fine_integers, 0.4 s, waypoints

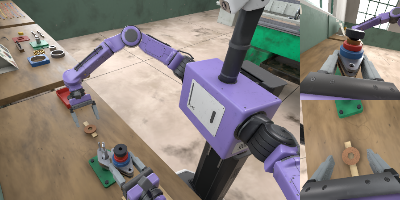R 556 -279 61, -12 56 -82, 98 20 -1, 87. L 489 93 197, 28 -96 0, -96 -28 0, 58. Base. Camera 566 435 718, -33 -71 -62, -92 39 4
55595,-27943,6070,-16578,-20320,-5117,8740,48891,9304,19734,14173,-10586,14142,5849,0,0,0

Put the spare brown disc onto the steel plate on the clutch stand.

55142,-26547,2789,-16447,-20394,-5110,8740,48796,9269,19951,14147,-10580,14167,4827,11,1,0
